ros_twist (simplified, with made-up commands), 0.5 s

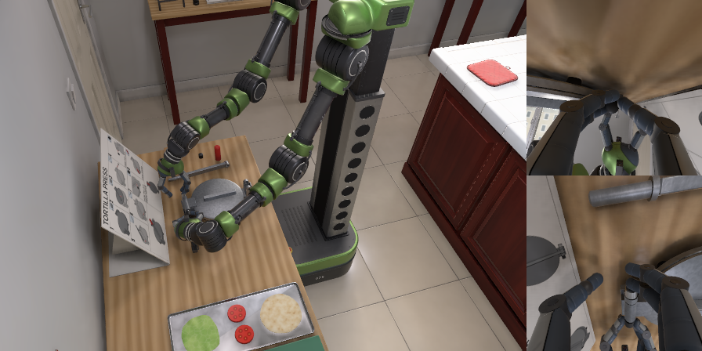R 635 173 916, -1 18 -98, -100 -6 0, 30, tips 0 -24 146, 12 23 147, -12 23 147. L 611 296 910, -8 -82 -57, 100 -7 -4, 4, tips 0 13 145, 12 -2 144, -12 -15 146. Base. Camera 640 1238 2133, -20 -64 -74, -96 28 2

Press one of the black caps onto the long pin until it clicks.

right_twist: {linear: {x: 0.000, y: 0.000, z: 0.000}, angular: {x: 0.00, y: 0.00, z: 0.00}}
right_gripper: {position: 0.029}
right_thumb: {thumb_x: 0.000, thumb_y: 0.000, thumb_z: 0.000}
right_index: {index_x: 0.000, index_y: 0.000, index_z: 0.000}
right_middle: {middle_x: 0.000, middle_y: 0.000, middle_z: 0.000}
left_twist: {linear: {x: -0.001, y: -0.009, z: 0.000}, angular: {x: 0.00, y: 0.00, z: 0.00}}
left_gripper: {position: 0.000}
left_thumb: {thumb_x: 0.000, thumb_y: 0.005, thumb_z: 0.002}
left_index: {index_x: 0.000, index_y: 0.000, index_z: 0.000}
left_middle: {middle_x: 0.000, middle_y: -0.009, middle_z: 0.004}
cmd_vel: {linear: {x: 0.000, y: 0.000}, angular: {z: 0.000}}
